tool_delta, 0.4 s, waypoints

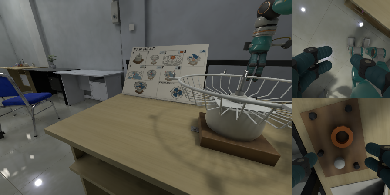R 443 66 451, 0 100 -1, -57 -1 -82, 67, tips 0 -43 145, 12 42 146, -12 42 146. L -283 -99 129, 0 100 0, 99 0 13, 25, tips 0 22 145, 12 -21 146, -12 -21 146. Base. Camera 195, 0 34 94, 100 0 0

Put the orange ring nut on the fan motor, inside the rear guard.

R499501600501499490501t500500500i500500500m500500500 L500500500500500500501t500499501i500500500m500500500
